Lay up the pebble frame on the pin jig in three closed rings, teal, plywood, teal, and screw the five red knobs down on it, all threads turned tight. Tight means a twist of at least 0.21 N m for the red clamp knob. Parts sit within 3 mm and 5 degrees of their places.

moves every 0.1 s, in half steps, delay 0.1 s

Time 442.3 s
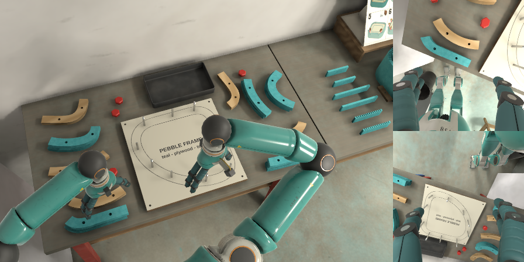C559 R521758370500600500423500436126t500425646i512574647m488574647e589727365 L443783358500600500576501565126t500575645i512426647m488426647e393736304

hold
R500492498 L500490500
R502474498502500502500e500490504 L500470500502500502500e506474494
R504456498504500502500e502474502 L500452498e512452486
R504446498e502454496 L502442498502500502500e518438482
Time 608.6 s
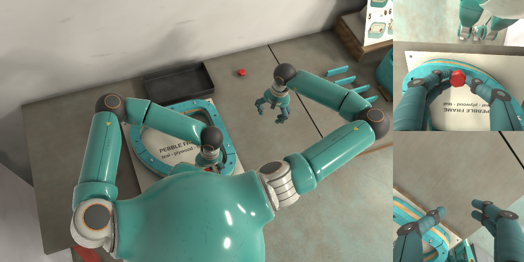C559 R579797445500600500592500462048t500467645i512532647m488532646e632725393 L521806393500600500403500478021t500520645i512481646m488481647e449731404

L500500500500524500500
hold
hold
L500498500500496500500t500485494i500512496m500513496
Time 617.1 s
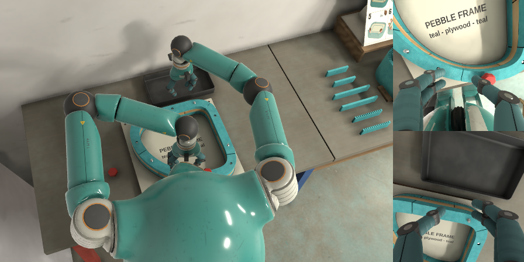C559 R494803476501600500578500562048t500467645i512532647m488532646e555745433 L502799397500600500600500509048t500533646i512468647m488468647e429725402

R482544510502488502500 L462500507500436502500
R498526504 L462500507498434502500e464492487
L462502509498434500500e464492487
L462502509500434500500
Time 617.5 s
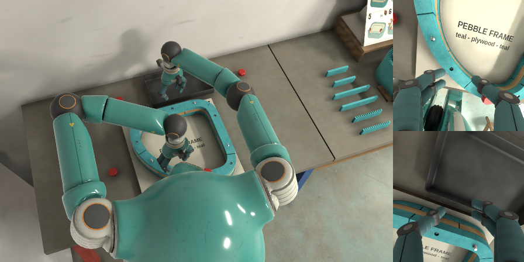C559 R488813478500600500570500571048t500467645i512532647m488532646e545749431 L493799398500600500583500556048t500533646i512468647m488468647e420725399

R500502500 L462504509500434500500
L462502509500436500500
L462504509498436500500
L464508507498436500500
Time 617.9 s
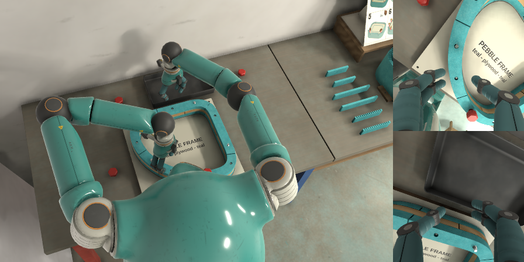C559 R488813479500600500570500571048t500467645i512532647m488532646e546749431 L484800400500600500546500589048t500533646i512468647m488468647e412724396

L468510507500442502500
L478514505500458502500e484500490
L486516504500474500500
L494510502500486500500
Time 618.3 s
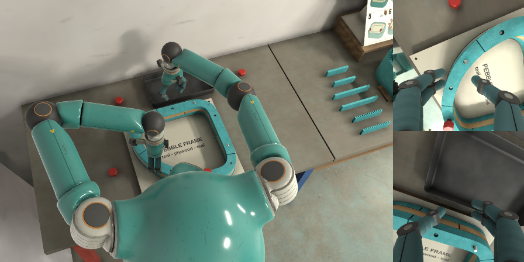C559 R488813479500600500570500571048t500467645i512532647m488532646e546749431 L478802401500600500505500600048t500533646i512468647m488468647e406725392

hold
hold
hold
hold
hold
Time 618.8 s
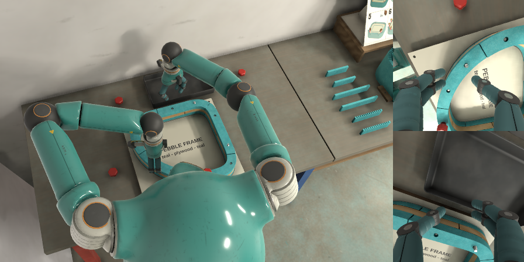C559 R488813479500600500570500571048t500467645i512532647m488532646e546749431 L477803402500600500499500600048t500533646i512468647m488468647e405726392

B502504504
B506511511
B510519519
B514526525
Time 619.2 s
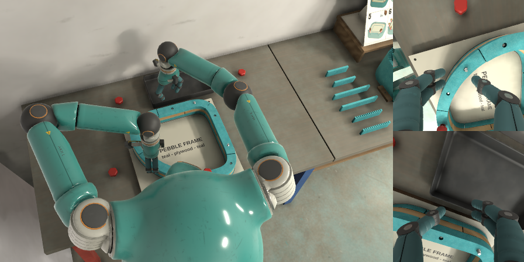C559 R482813479499600500569500573048t500467645i512532647m488532646e542749432 L473803402500600500497500600048t500533646i512468647m488468647e402726391

B516530529
B516531531
B515531530
L502500498 B514528527
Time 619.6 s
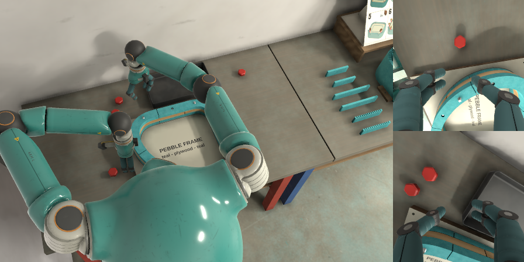C559 R453813479500600500562500579048t500467645i512532647m488532646e519749437 L451803402500600500488500599048t500533646i512468647m488468647e383726385

B512523523
B509516517
R504500500500500500500 B505509509
hold
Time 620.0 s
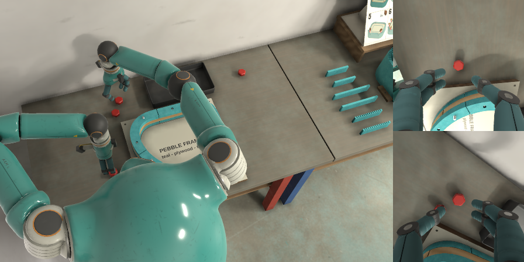C559 R433813478500600500557500582048t500467645i512532647m488532646e500749440 L436803400500600500482500598048t500533646i512468647m488468647e368726378

R504498500
hold
hold
hold
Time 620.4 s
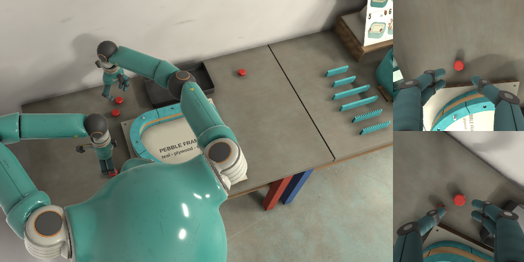C559 R433813478500600500557500582048t500467645i512532647m488532646e499749440 L436803400500600500482500598048t500533646i512468647m488468647e367726378

hold
hold
hold
R500522502 L500524502
R500542502 L500550502
